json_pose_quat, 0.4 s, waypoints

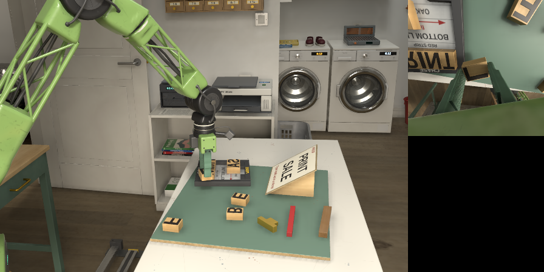R 791 124 71, 0 1 -100, -18 -98 -1, 45. Base. Camera 284 -1084 651, 37 87 -33, 92 -40 -3
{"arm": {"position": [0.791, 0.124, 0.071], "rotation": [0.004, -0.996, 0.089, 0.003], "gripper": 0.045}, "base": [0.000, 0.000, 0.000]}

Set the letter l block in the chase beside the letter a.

{"arm": {"position": [0.832, 0.141, 0.072], "rotation": [0.002, -0.919, 0.393, 0.000], "gripper": 0.040}}
